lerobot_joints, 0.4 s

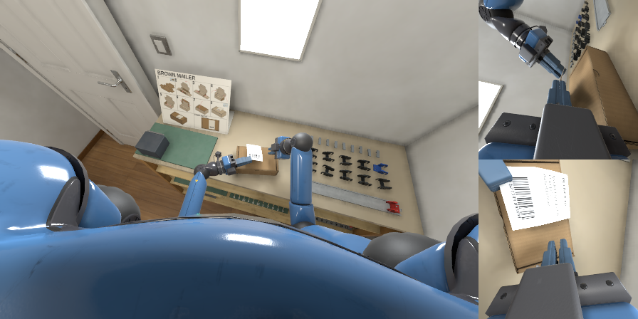R joints -8 4 113 17 -95 -85, 508 -90 965, 31 34 -89, 93 8 36, 9. L joints 0 -14 99 -89 64 1, 438 16 978, 43 -90 -2, -10 -2 -99, 0. Torso joints 746. Base. Head 9 63. Camera 93 9 1651, 45 7 -89, 15 -99 0
{"right_j1.pos": -7.8, "right_j2.pos": 4.2, "right_j3.pos": 113.2, "right_j4.pos": 17.3, "right_j5.pos": -95.4, "right_j6.pos": -85.4, "right_grip.pos": 10, "left_j1.pos": 0.2, "left_j2.pos": -14.0, "left_j3.pos": 98.8, "left_j4.pos": -88.9, "left_j5.pos": 64.5, "left_j6.pos": 0.5, "left_grip.pos": 0, "t1.pos": 745.5, "forward.pos": 0.0, "left.pos": 0.0, "turn_left.pos": 0.0, "pan.pos": 8.6, "tilt.pos": 63.0}

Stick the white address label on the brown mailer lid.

{"right_j1.pos": -8.0, "right_j2.pos": 4.3, "right_j3.pos": 113.1, "right_j4.pos": 17.3, "right_j5.pos": -95.6, "right_j6.pos": -85.2, "right_grip.pos": 10, "left_j1.pos": 0.7, "left_j2.pos": -13.8, "left_j3.pos": 95.9, "left_j4.pos": -87.7, "left_j5.pos": 65.1, "left_j6.pos": -2.4, "left_grip.pos": 0, "t1.pos": 745.5, "forward.pos": -0.1, "left.pos": 0.0, "turn_left.pos": 0.0, "pan.pos": 8.6, "tilt.pos": 62.9}
